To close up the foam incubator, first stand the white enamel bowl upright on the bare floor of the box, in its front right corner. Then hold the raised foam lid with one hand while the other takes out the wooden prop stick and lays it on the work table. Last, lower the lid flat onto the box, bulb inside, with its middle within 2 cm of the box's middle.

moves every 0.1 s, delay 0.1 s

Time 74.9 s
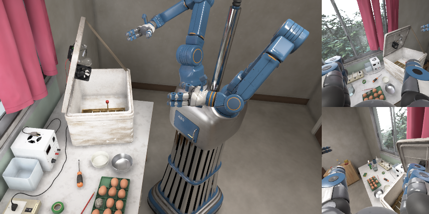C541 R483665592450507413419532549114t500428616i515570617m485570617e571617620 L532654452408510538540515591114t500572616i515429617m485429617e626596466

hold
R500502500 L500502500
R500508500e500508500 L500508500e500508500
R500516500e500517500 L500516500e500517501
R500523500e500522501 L500523500e500522499
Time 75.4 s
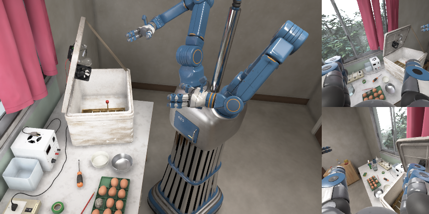C541 R483667592450507413419532549114t500428616i515570617m485570617e570618620 L532657452408510538540515591114t500572616i515429617m485429617e626597466

R500525500e499523502 L500525500e498522497
R500524500e500522502 L500524500e498521498
R500521500e500521501 L500521500e499521499
R500520500e500520500 L500520500e500520500
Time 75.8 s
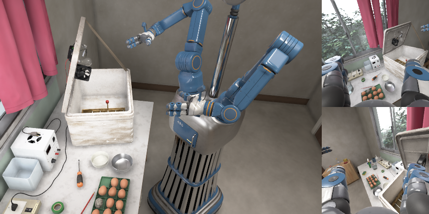C541 R483678592450507413419532549114t500428616i515570617m485570617e570628621 L532668452408510538540515591114t500572616i515429617m485429617e625607465

R501520500e500520499 L501520500e500520500
R501519500e500519499 L500519500e501520501
R500515500e501518497 L500515500e502520503
R499509500e501513496 L500509500e503515505
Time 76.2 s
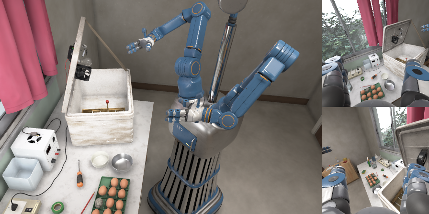C541 R483687592450507413419532549114t500428616i515570617m485570617e570637621 L532676452408510538540515591114t500572616i515429617m485429617e625616465

R500503500
hold
hold
hold
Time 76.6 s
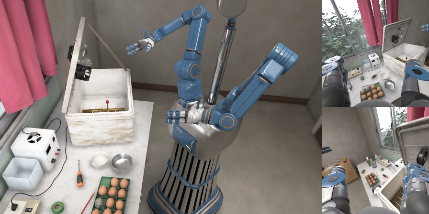C541 R483688592450507413419532549114t500428616i515570617m485570617e571640620 L532678452408510538540515591114t500572616i515429617m485429617e626619467

hold
R491501494503501500500t500504500i500495500m500495500
R479501487507503499500t500511500i500489500m500489500
R467502479512504498500t500512500i500488500m500488500
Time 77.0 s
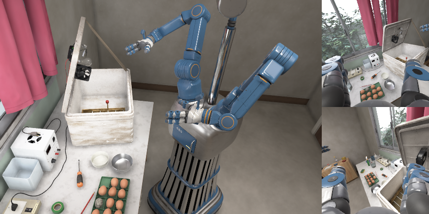C541 R480688590449509414420531551114t500430616i515568618m485568618e570640620 L532678452408510538540515591114t500572616i515429617m485429617e626619466

R459503474515505498500t500511499i500490499m500490499
R455504470516506498500t500510499i500490499m500490499
R454506469517507498500t500511500i500489500m500489500
R456509468517507497500t500512500i500488500m500488500
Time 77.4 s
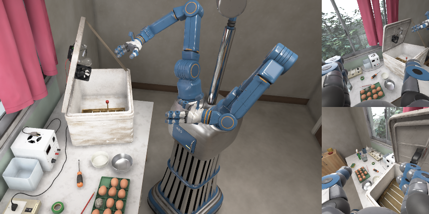C541 R462690578444529422425522562089t500443616i515555617m485555617e559632614 L532678452408510538539515591114t500572616i515429617m485429617e626619466

R458512466517507496500t500512500i500488500m500488500
R461517463517507496500t500511500i500488500m500488500
R465522462516506496500t500512500i500488500m500488500
R469526462516507495500t500512500i500488500m500488500
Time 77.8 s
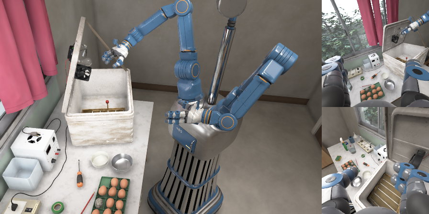C541 R444696563440551438432509573064t500456616i515542618m485542618e542625602 L532678452408510538539515591114t500572616i515429617m485429617e626619466

R473529461516507494500t500512500i500488500m500488500
R476531461515507495500t500503499i500497499m500497499
R479533461515508495500t500510497i500492498m500492498
R483536461514509495500t500504500i500496500m500496500
